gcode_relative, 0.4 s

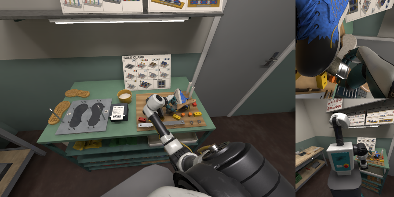R 396 -455 84, -45 -58 -68, 79 -62 0, 45, tips 15 16 124, 24 76 125, 7 76 126, -10 43 56, -22 41 51. Base. Head -30 45. Camera 64 -46 670, 61 -35 -71, -50 -87 0

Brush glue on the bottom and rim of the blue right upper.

G91 G1 X0.2 Y18.8 Z-1.5 A0.0 B0.0 C0.0 S29.9
